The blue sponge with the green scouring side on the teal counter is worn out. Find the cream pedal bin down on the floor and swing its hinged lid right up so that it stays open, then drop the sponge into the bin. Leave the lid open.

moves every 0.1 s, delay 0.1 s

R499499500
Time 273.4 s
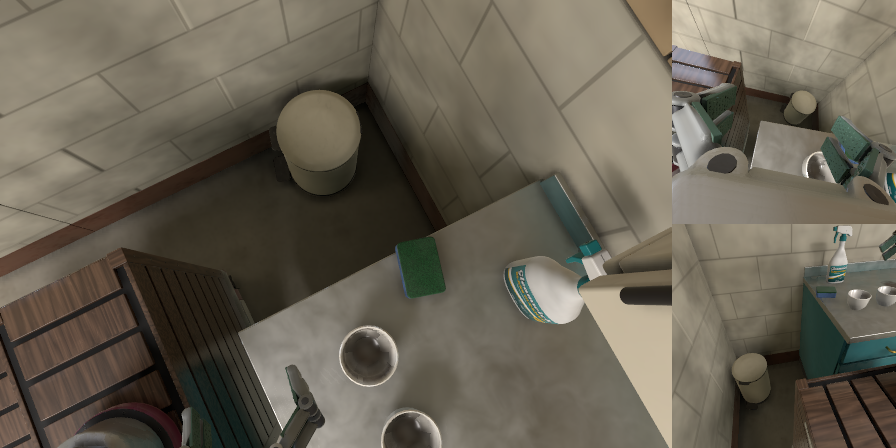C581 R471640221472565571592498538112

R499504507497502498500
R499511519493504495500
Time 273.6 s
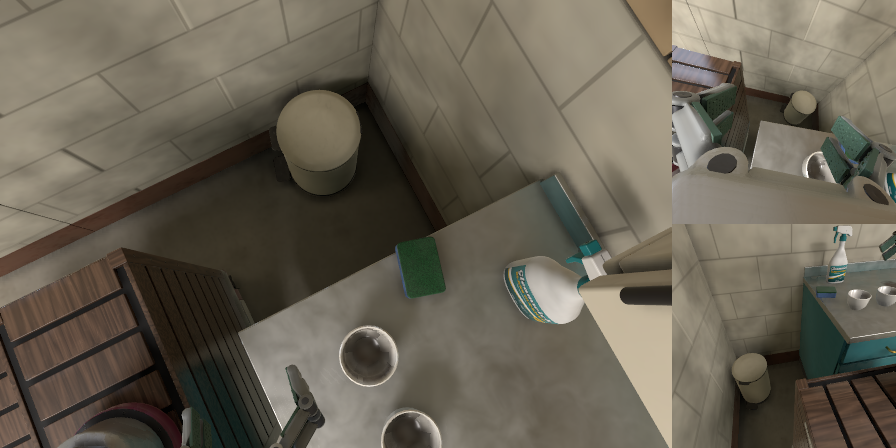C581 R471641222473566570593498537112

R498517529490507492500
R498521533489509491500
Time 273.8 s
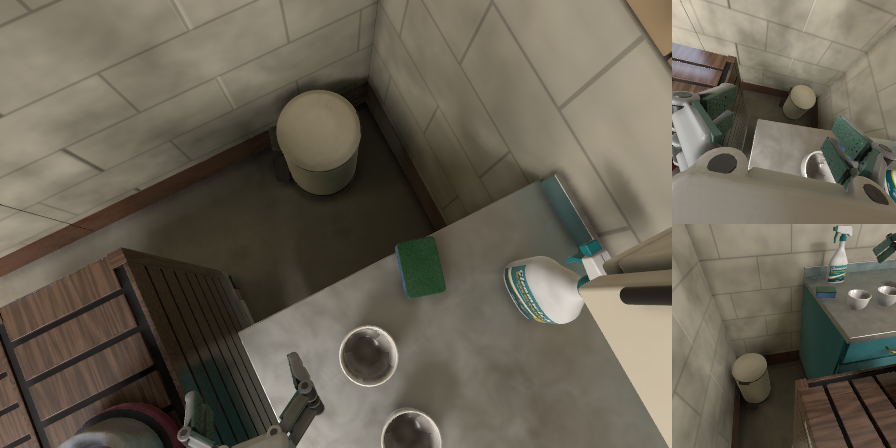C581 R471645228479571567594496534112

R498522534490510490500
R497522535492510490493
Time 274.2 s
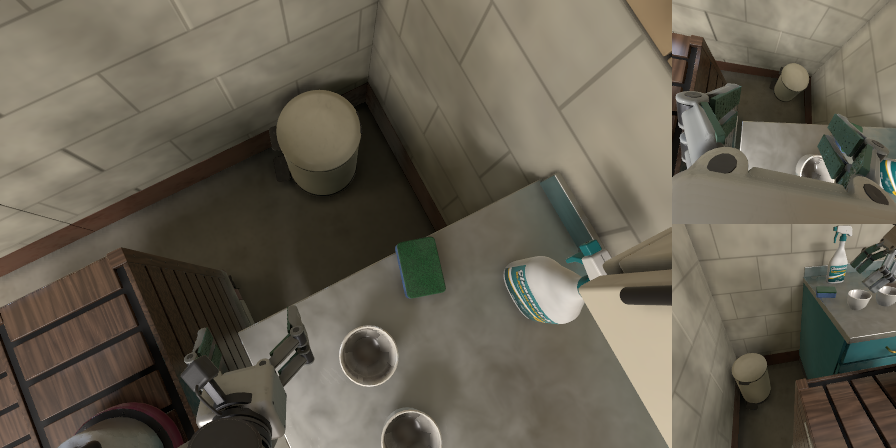C581 R470654242497580560597487522105

R495522534497510492500
R495523534498510492484
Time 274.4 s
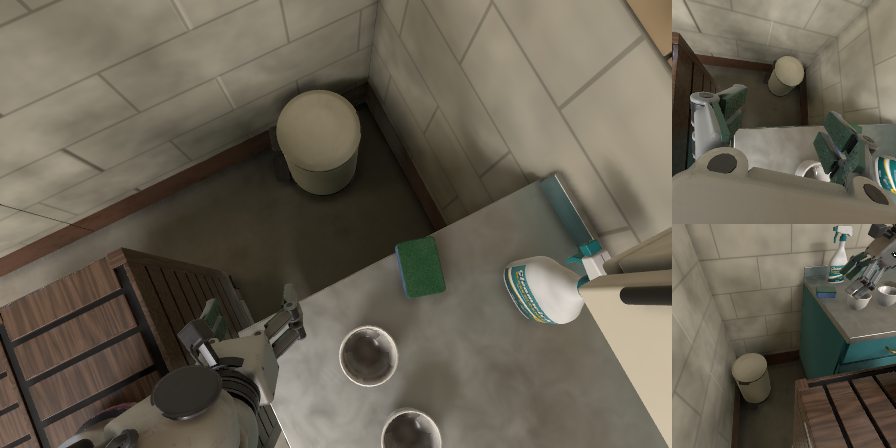C581 R469659249505581558597483515092

R494524535498510492500
R494526535498510493483
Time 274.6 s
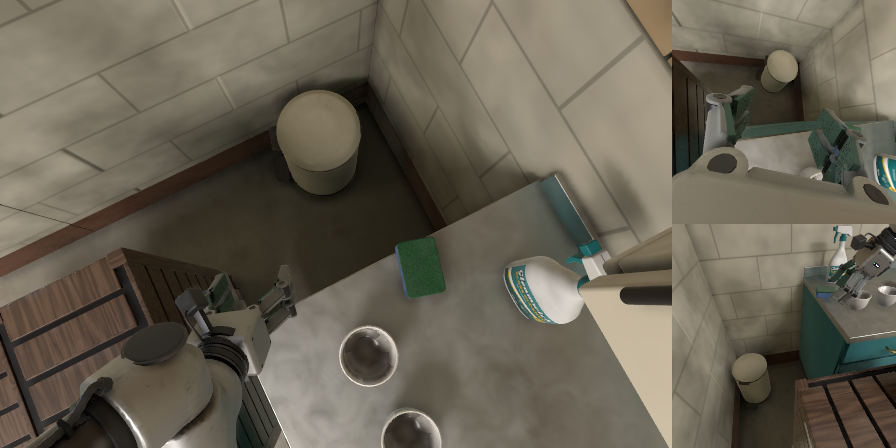C581 R468665256513582556597478509079

R492528537499510493500
R492532538500510493482
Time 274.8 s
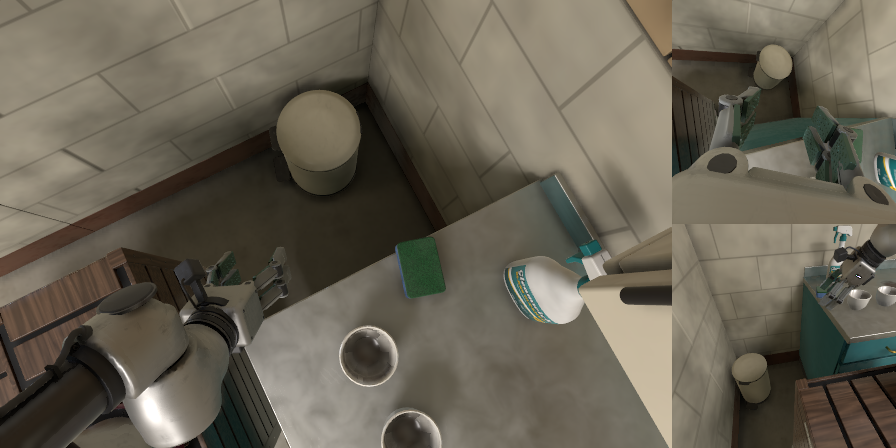C581 R467671264521582554596474502065

R490535538499510494500
R490537538499510495483
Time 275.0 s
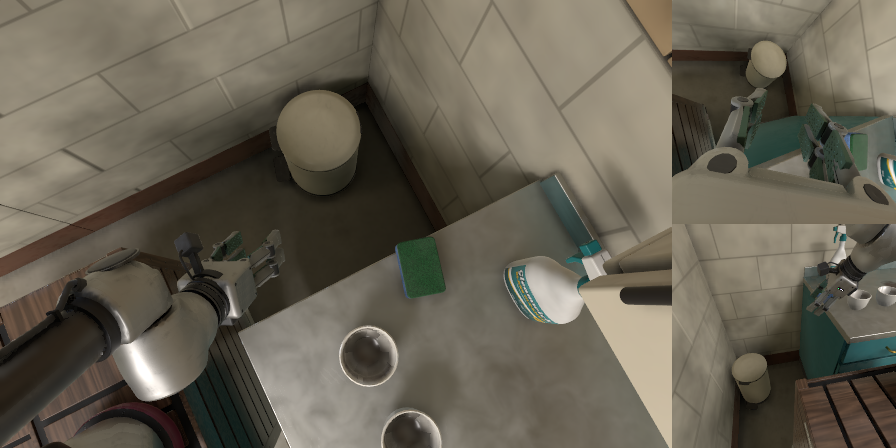C581 R465679272528581551595470495050

R490539537500509496500
R490541536501509497484
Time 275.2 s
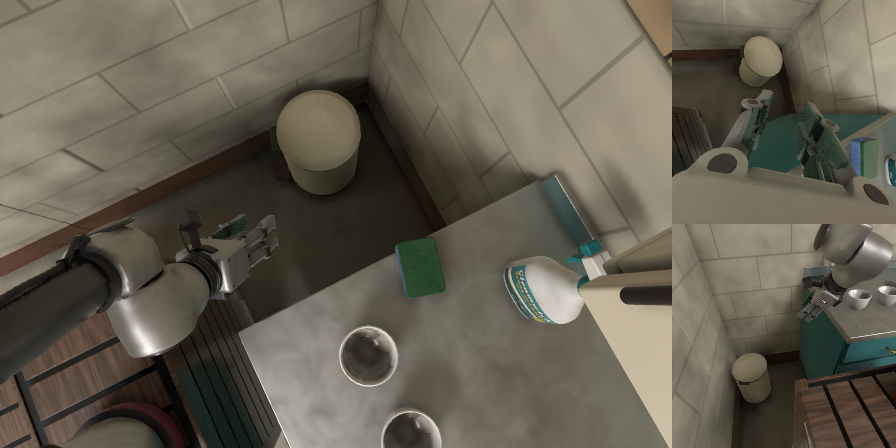C581 R463687279534580549594467489037

R489543535501508497500
R489545533501508498485
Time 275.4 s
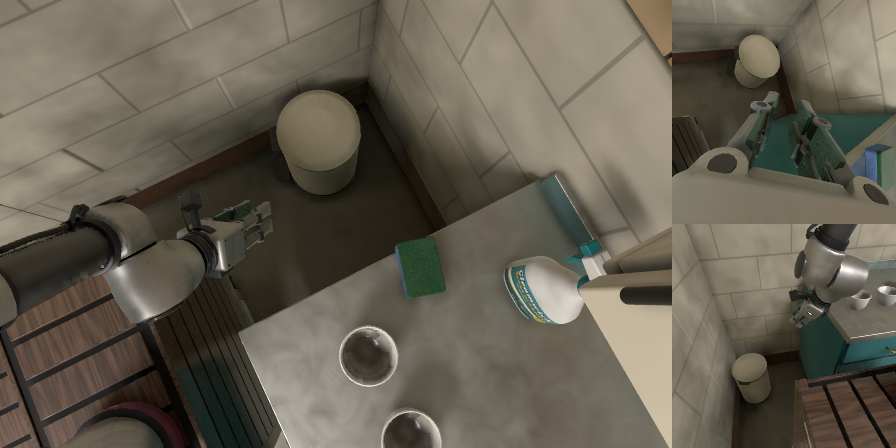C581 R461696287538580547592465483023

R490547531501507499500
R490547529502507500494
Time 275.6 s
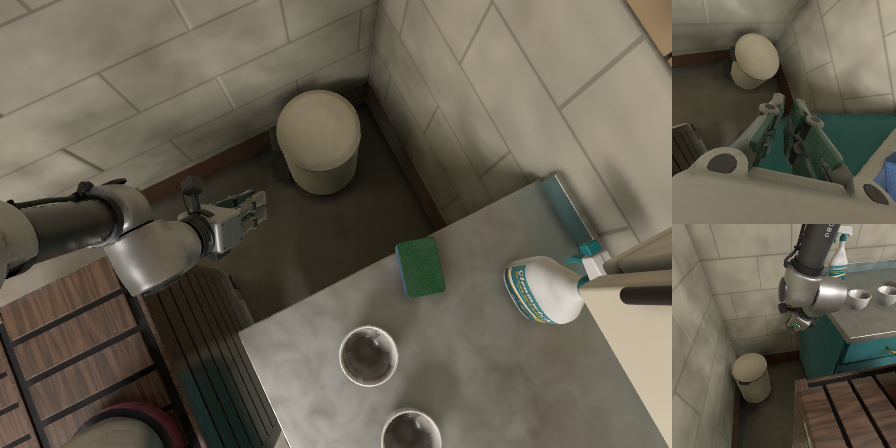C581 R459706293541579545591465478010

R490548528503506500500
R490548527503506500495
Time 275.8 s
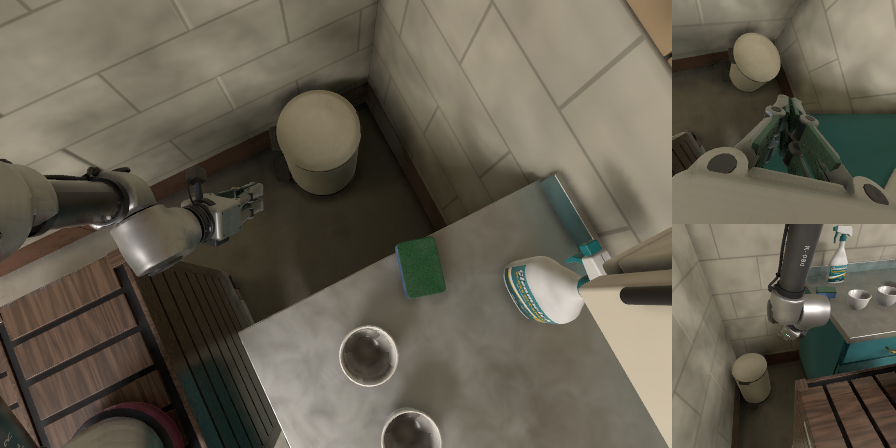C581 R457715299543578544590465473002

R491549526503506501500
R490549526503505501500
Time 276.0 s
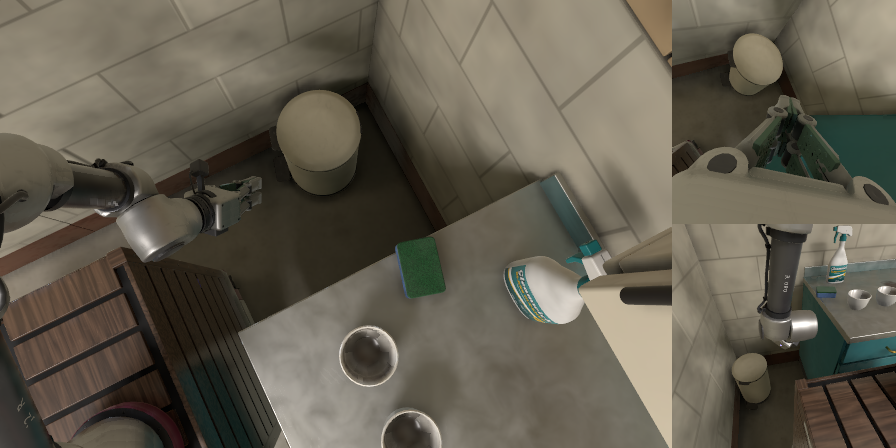C581 R455726305545578544589466469000

R490550525503505501500
R490550525504505502500
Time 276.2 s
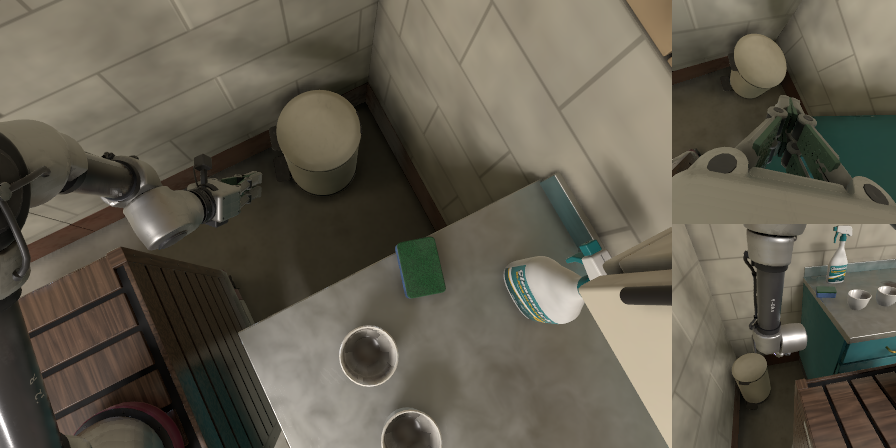C581 R452736310546577543588467465000

R491551524504505502500
R491551523504504503500
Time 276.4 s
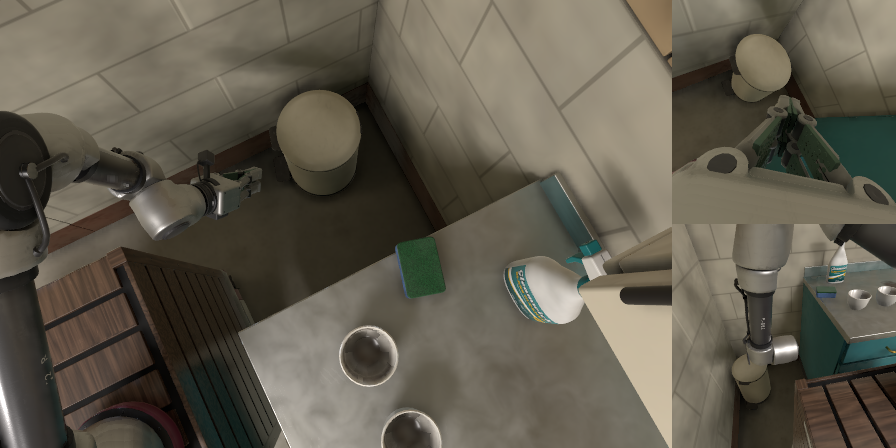C581 R450747316547577544587469461000

R491551522504504503500
R490550522504504503500
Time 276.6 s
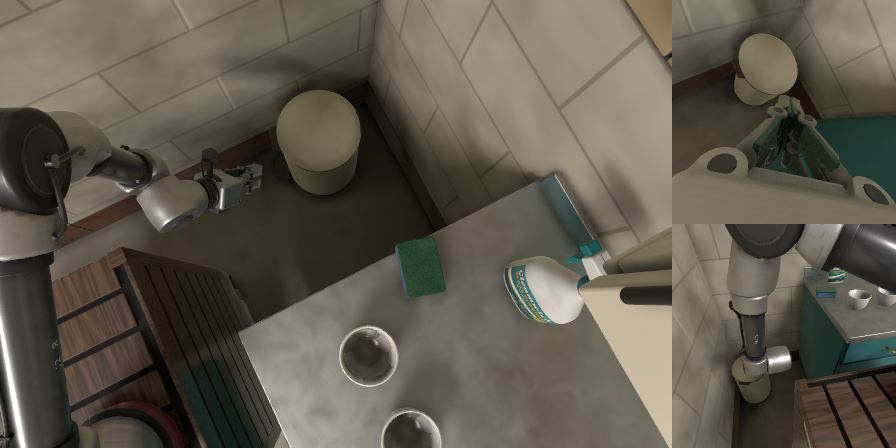C581 R449757320547577544586472458000

R490551522504504504500
R490551522504504505500
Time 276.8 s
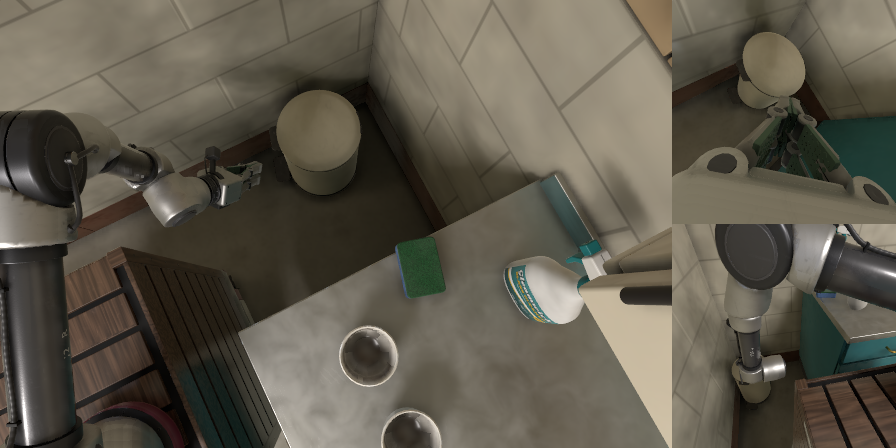C581 R446768325546577544585475454000

R491552521504504505500
R490552520504504506500
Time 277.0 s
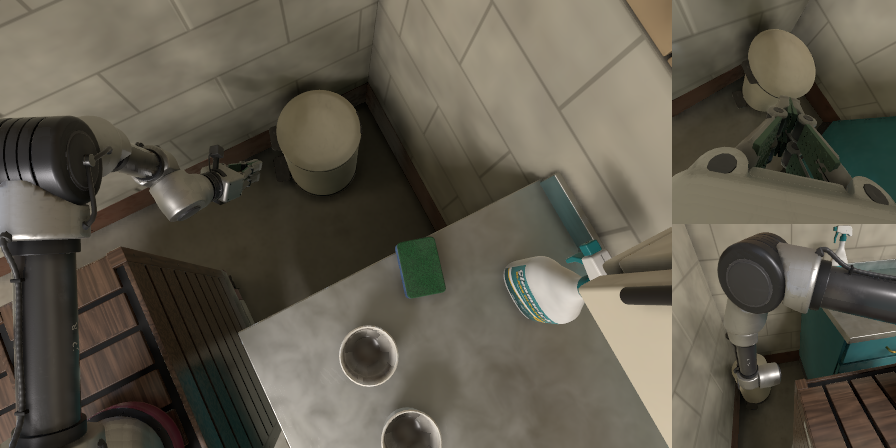C581 R444779330545577545585479451000

R490553519503503508500
R490552519502503510500
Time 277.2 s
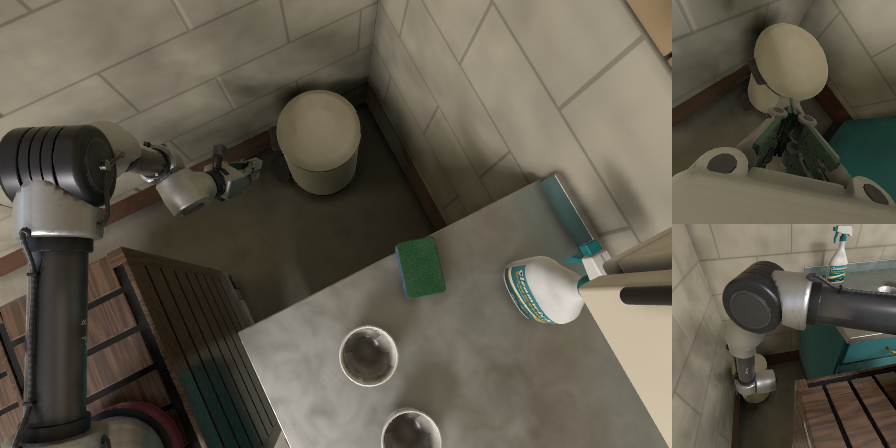C581 R442790334542578545584484448000

R491550517502503511500
R492546515501502511500
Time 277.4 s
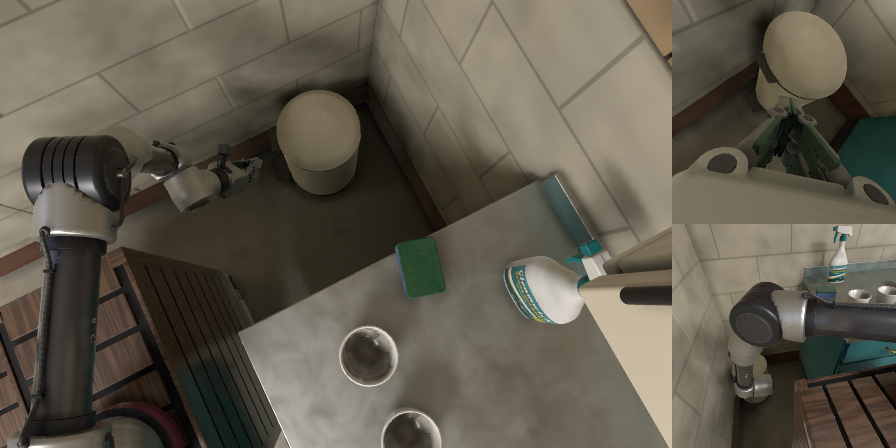C581 R440800338538581545584490446000

R493537511501501510500
R495526508500500508500
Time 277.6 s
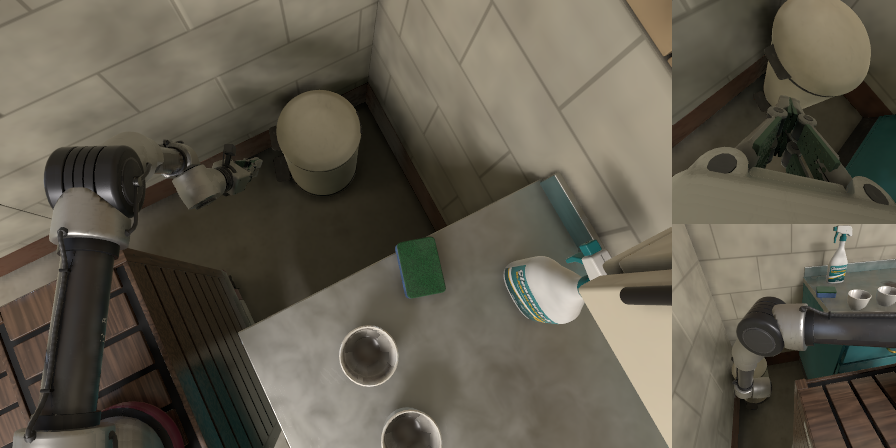C581 R439809340533583544584496445000

R496514505500500505500
hold
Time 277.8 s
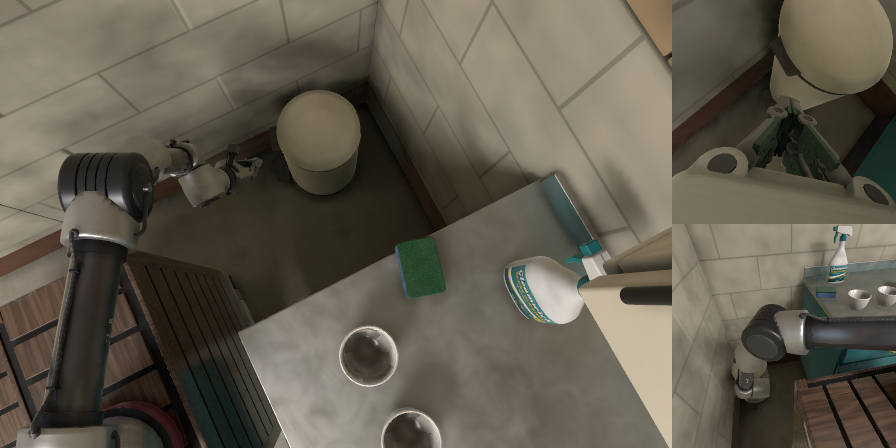C581 R438812341530585544584499445000

hold
hold
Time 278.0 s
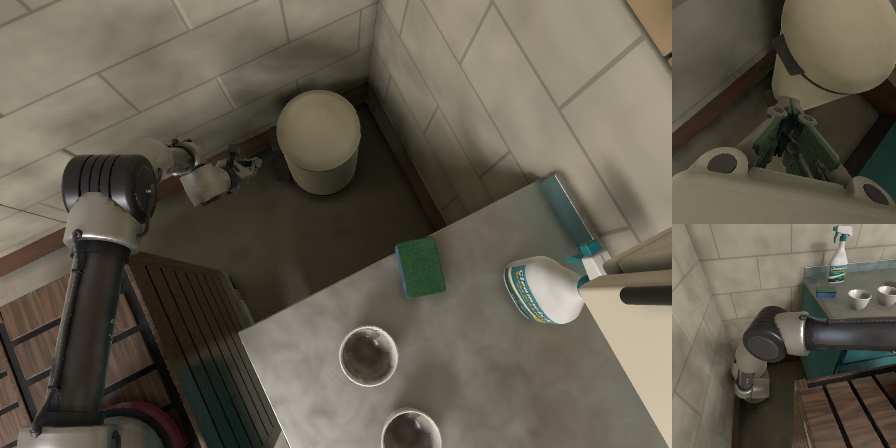C581 R438813342529585544584499445000

hold
hold
R500497499
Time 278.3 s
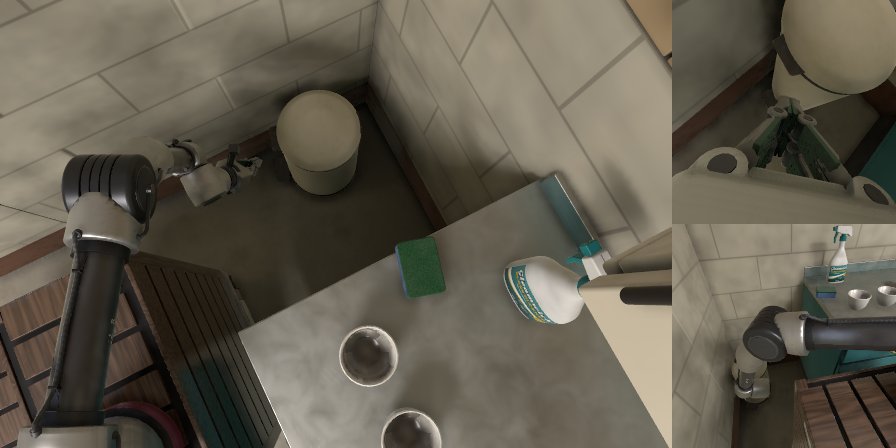C581 R438813342529585544584500445000

hold
R500497499
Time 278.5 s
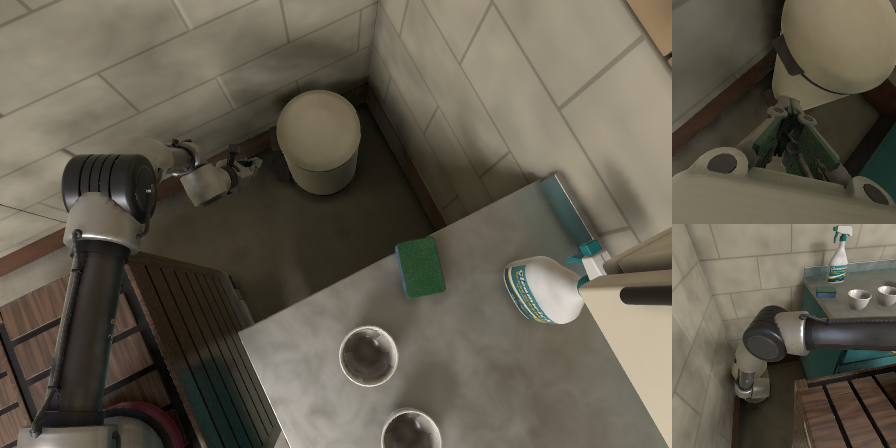C581 R438812342529585544584500445000

hold
hold
R501500500
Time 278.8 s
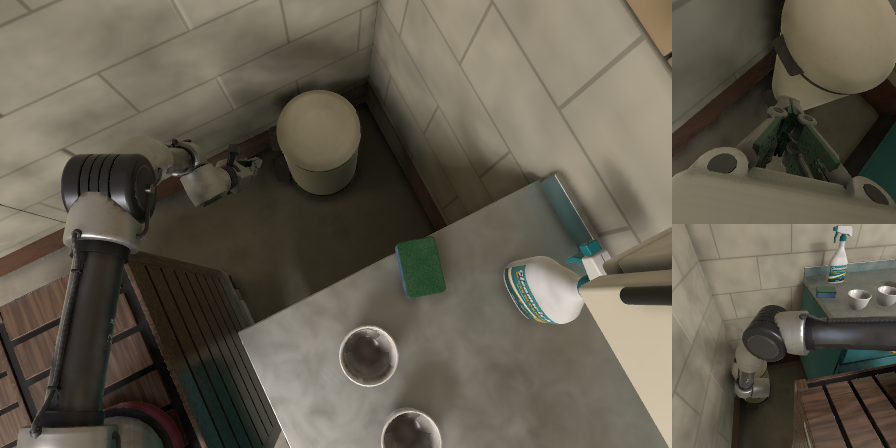C581 R438812341529585544584500445000

R503508505
R506517511
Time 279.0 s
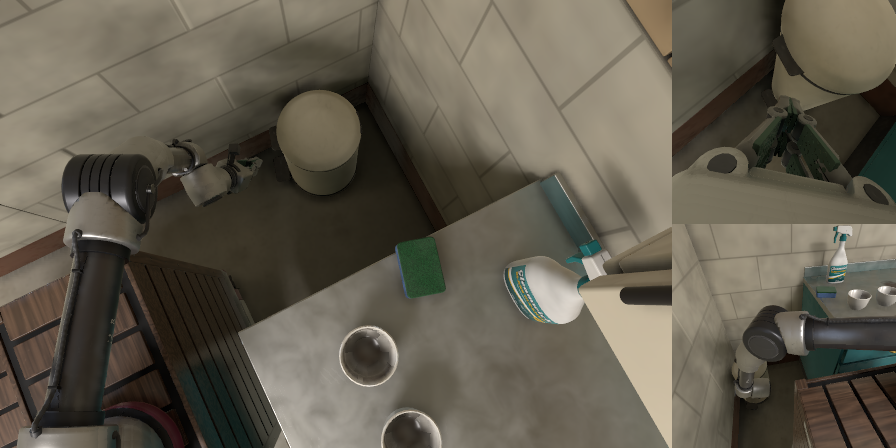C581 R438814342529585544584500445000

R509523515
R509523516501499500500
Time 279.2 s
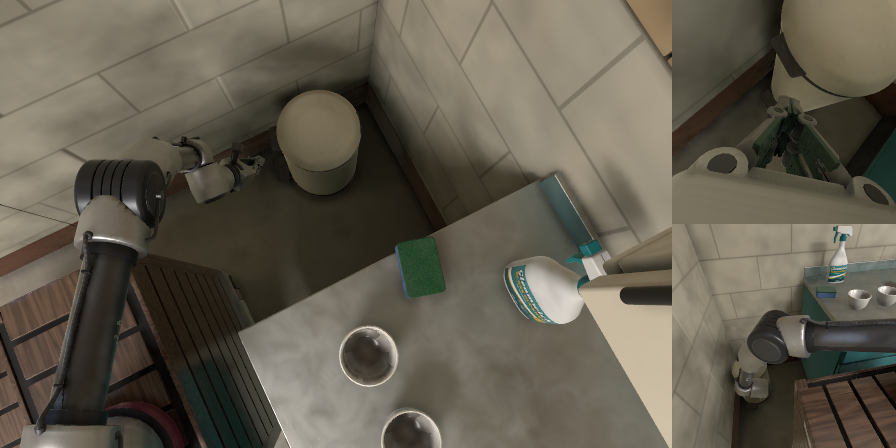C581 R440819346530585544584499445000

R509521515
R508519513
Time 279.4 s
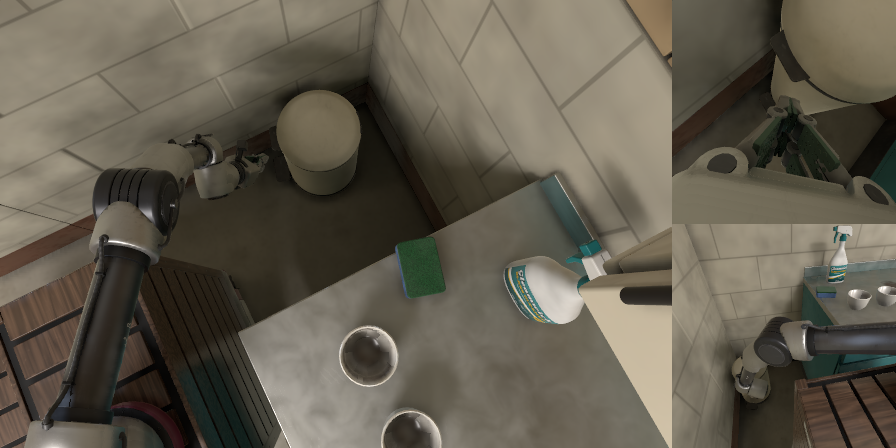C581 R442823349530584545584499446000

R508517511
R507517510
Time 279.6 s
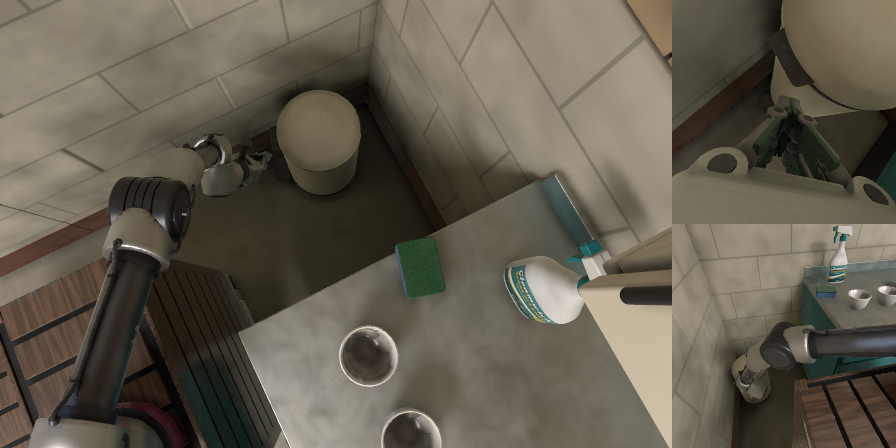C581 R443827351530584545584499446000

R507516509
R506515508
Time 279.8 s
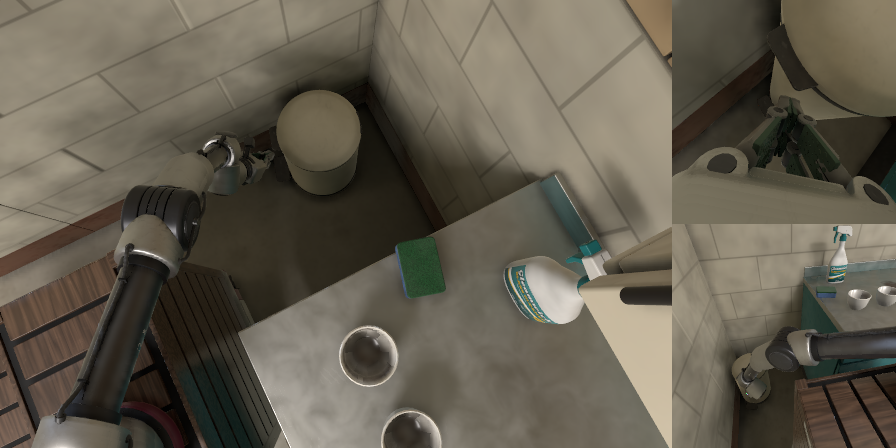C581 R445831353530584545584499446000

R506511508
R505506508
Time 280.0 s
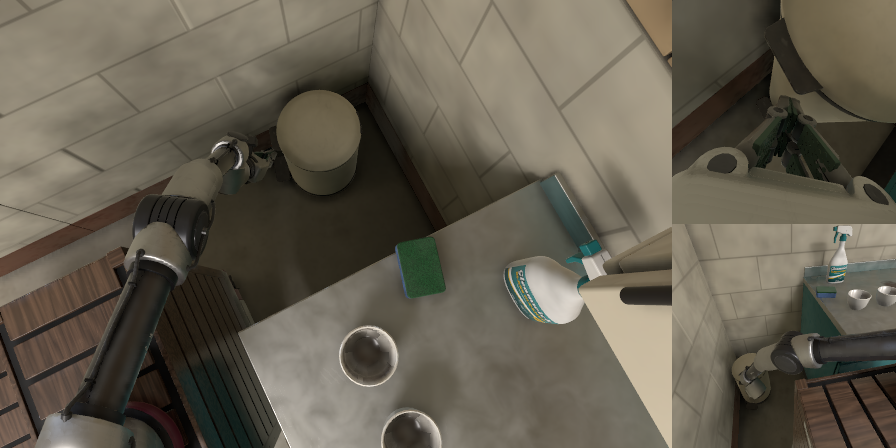C581 R446834355530584545584499446000

R503496506
R502487503
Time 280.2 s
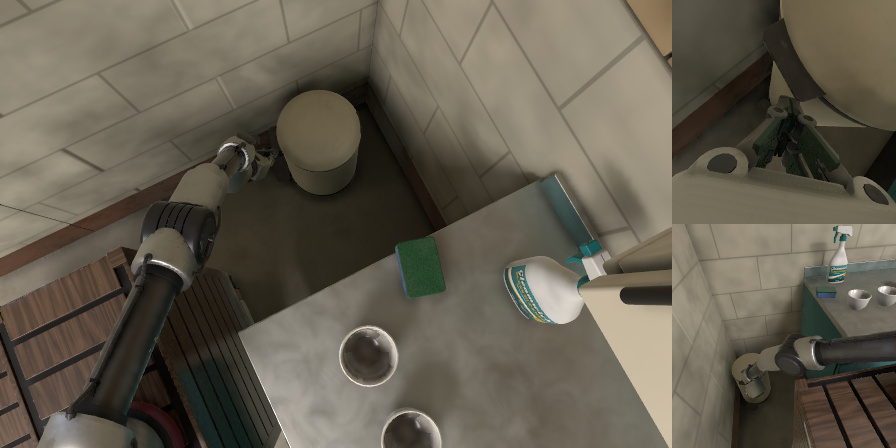C581 R447834356530584545584499446000

R501479502501501500500
R502476500501503499500
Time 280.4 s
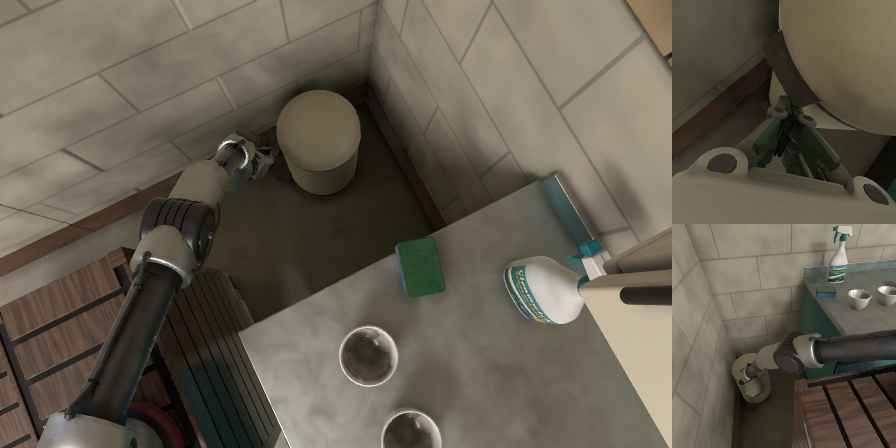C581 R447831357529584545584500446000

R503471501501503499500
R505468502501503498500
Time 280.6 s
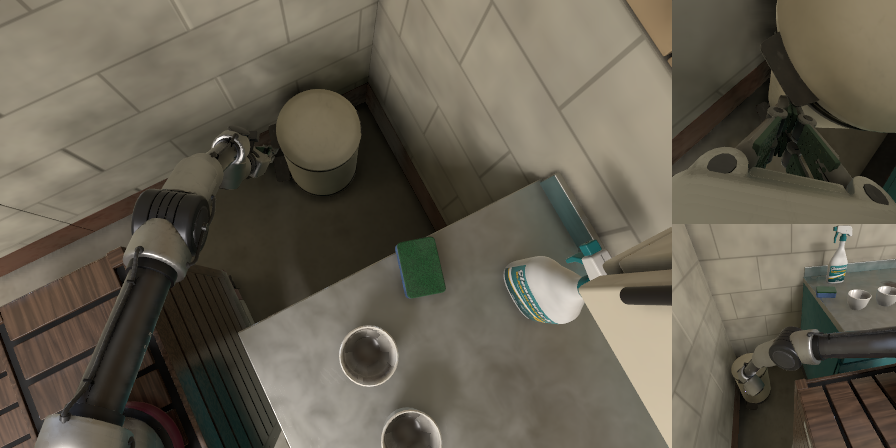C581 R447826357531584545583500444000

R507465502501504498500
R509463503502504497500
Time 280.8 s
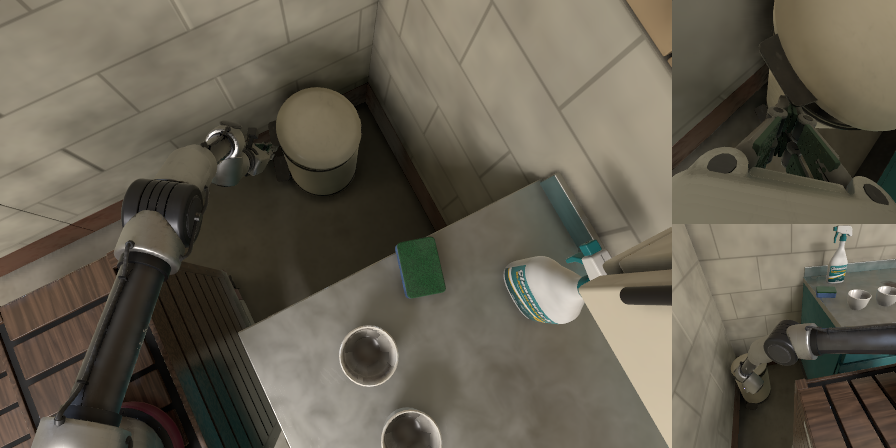C581 R448819357533583545581500442000

R513460505502504496500
R516458507502505496500
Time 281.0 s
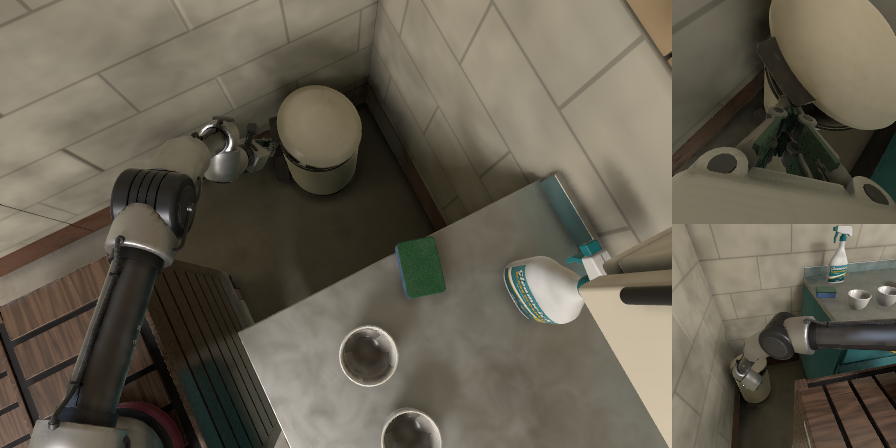C581 R451812358536581546580499440000

R519455508502505496500
R522455509502505496500
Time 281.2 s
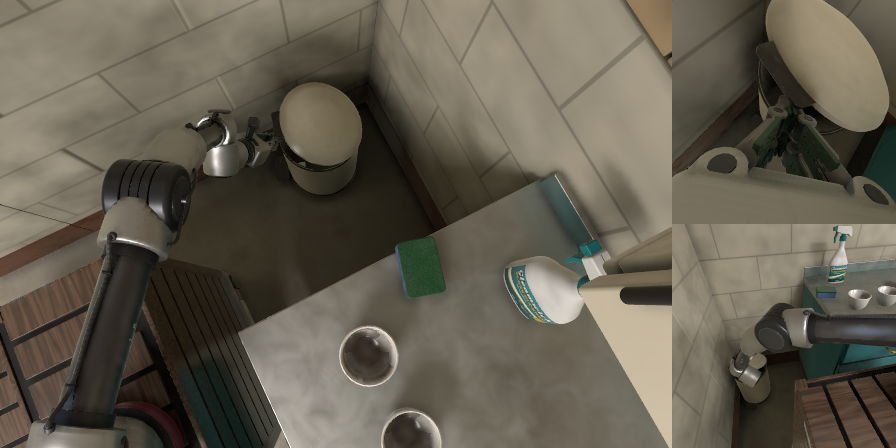C581 R454803360539580546578498437000

R525457509502505497500
R529459509502505497500
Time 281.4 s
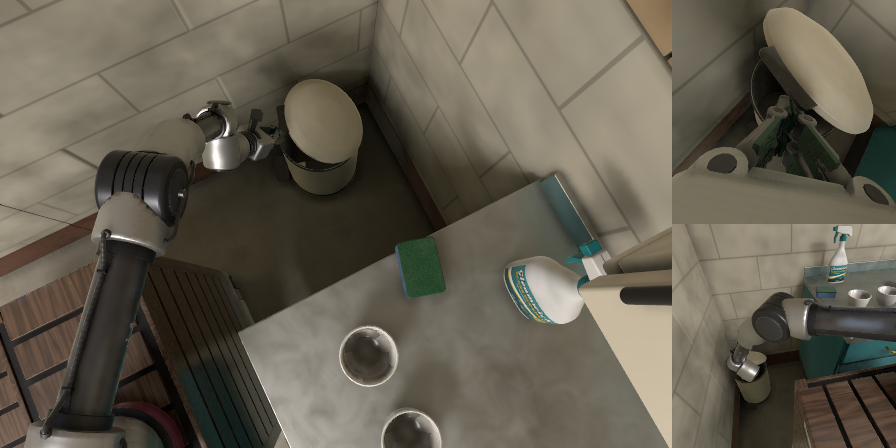C581 R459795362542578546575498434000

R532461510502505498500
R533464509502505498500
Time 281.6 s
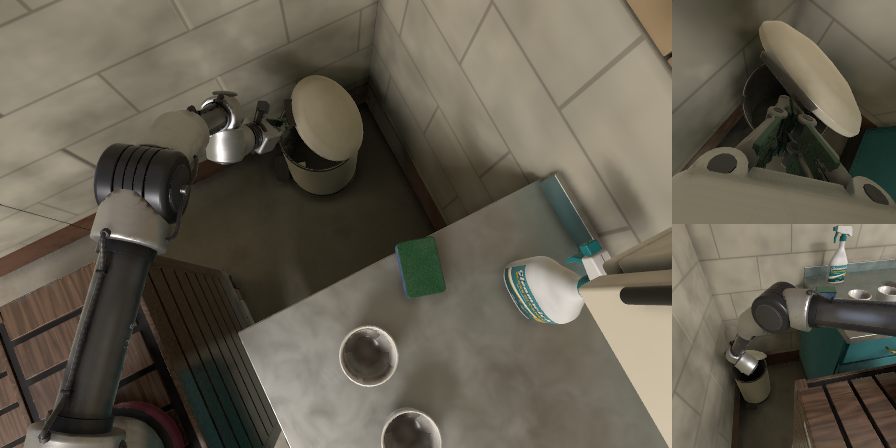C581 R465788364545577546573498432000

R535466508502504498500
R536468507502504499500
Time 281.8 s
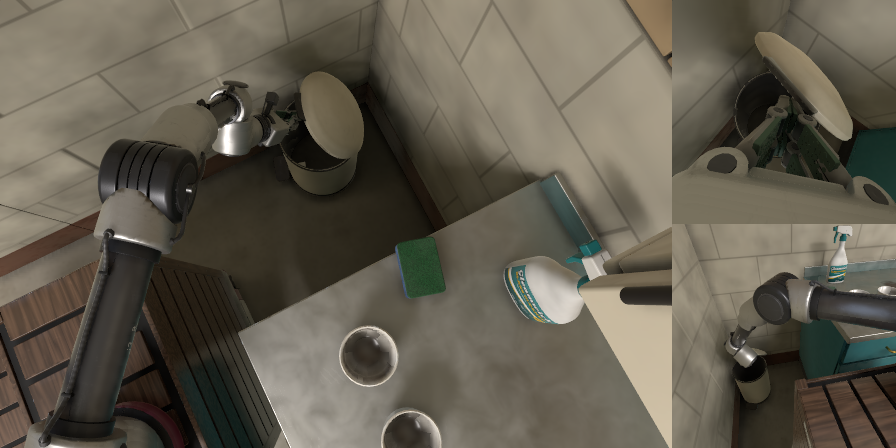C581 R472781366547576545571498430000

R538469507502505499500
R539472506502505499500
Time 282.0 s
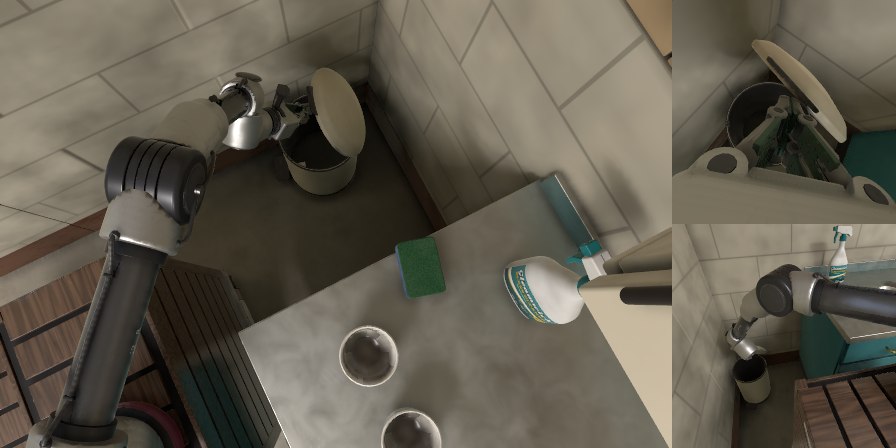C581 R480775368549575545569498427000

R539478506502504499500
R540484505502504500500
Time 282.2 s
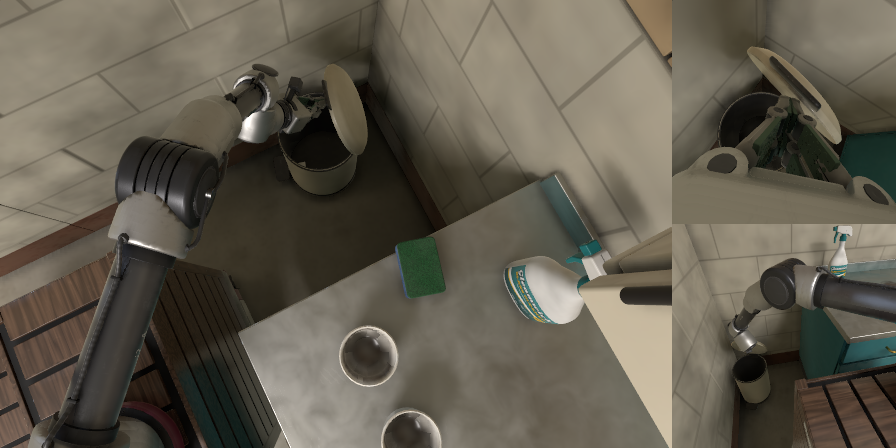C581 R488770369551574544566499425000

R538489505502504500500
R534491505502503500500
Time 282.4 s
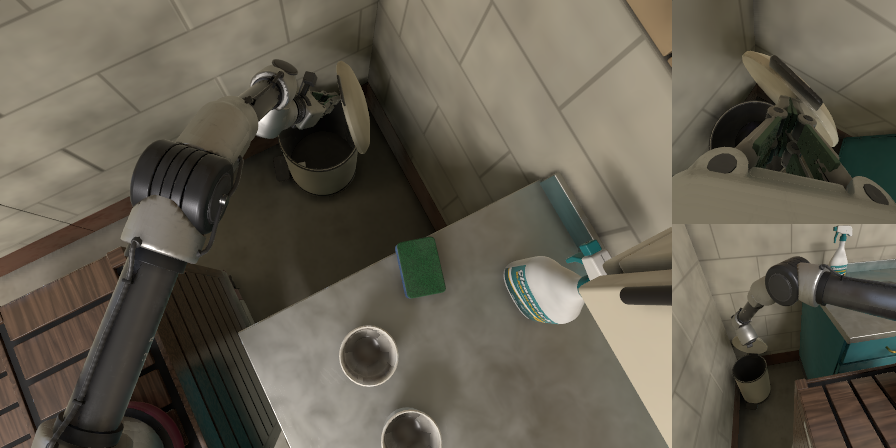C581 R496768371552574543564500423000

R529494505502503499500
R526495504502503500500
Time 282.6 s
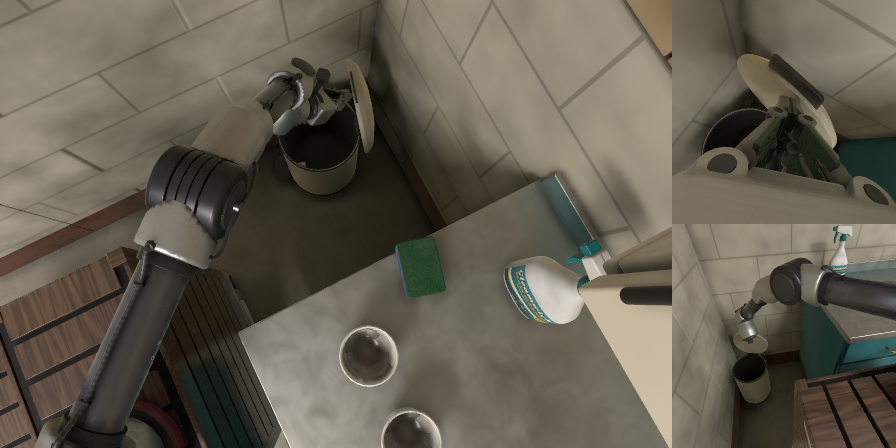C581 R502767372553573543563501422000

R522497503
R518498502501501500500
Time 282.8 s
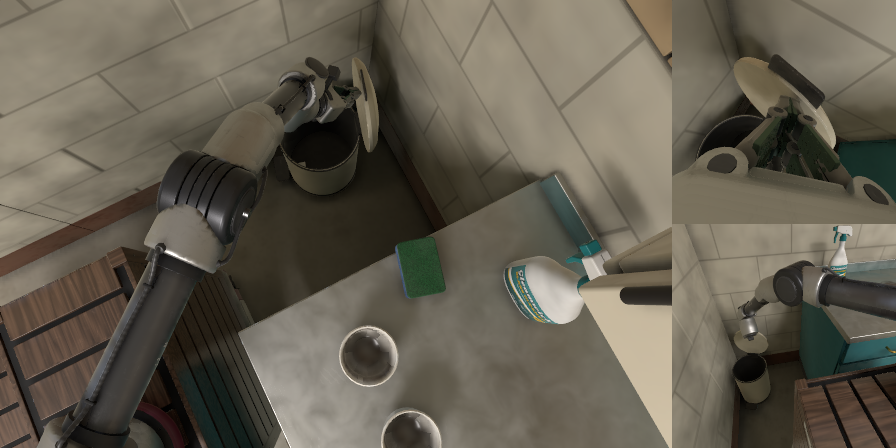C581 R507767373553573543561501421000

R511498501
hold
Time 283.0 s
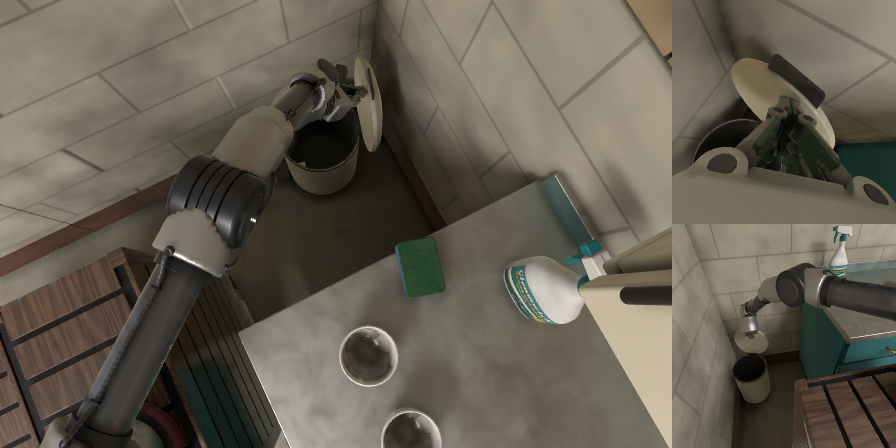C581 R510767374554573543561502421000

hold
hold
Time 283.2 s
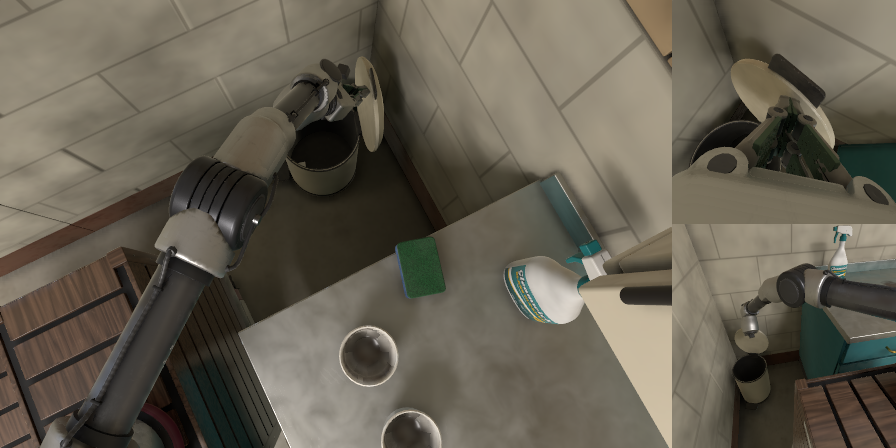C581 R510767374554573543561502421000

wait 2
R499498499
hold
R499498499
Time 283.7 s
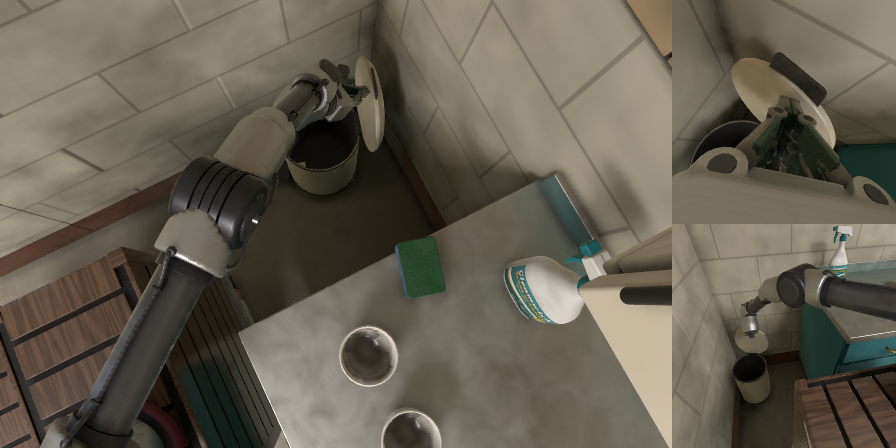C581 R510767374554573543561502421000

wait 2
R489490497500496501500
R480481495500491502500
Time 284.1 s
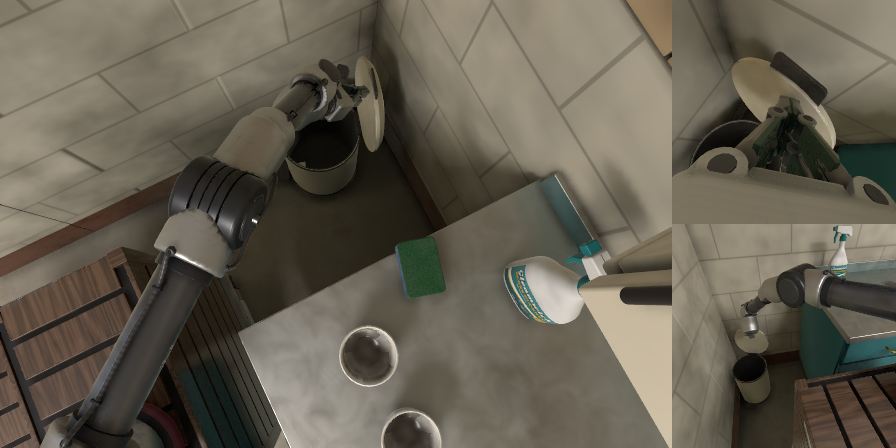C581 R510767373554573543561502421000

R479472492500488502500
R485469486499487502510
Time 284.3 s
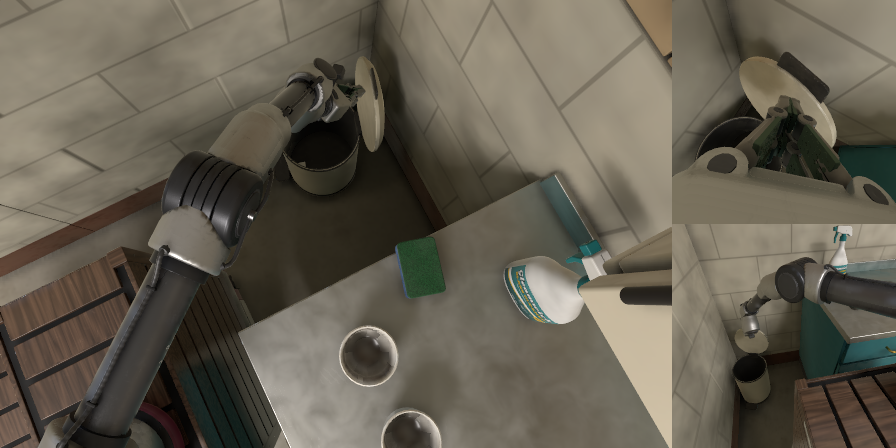C581 R505763372549573547567503426000

R493462479499485502506
R499457474499485502525
